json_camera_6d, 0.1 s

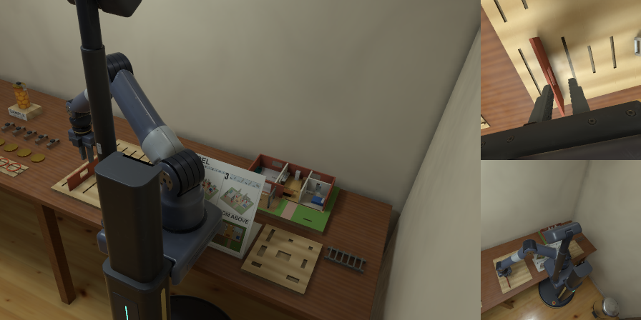R -603 -9 1576, -7 81 58, 90 31 -32, 26. Base. Camera 1062, 8 -81 -57
{"arm": {"position": [-0.603, -0.009, 1.576], "rotation": [0.434, -0.493, 0.754, 0.898, 0.306, -0.317], "gripper": 0.026}, "base": [0.000, 0.000, 0.000]}

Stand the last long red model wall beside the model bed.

{"arm": {"position": [-0.633, 0.006, 1.577], "rotation": [0.411, -0.502, 0.761, 0.908, 0.297, -0.295], "gripper": 0.026}, "base": [0.000, 0.000, 0.000]}
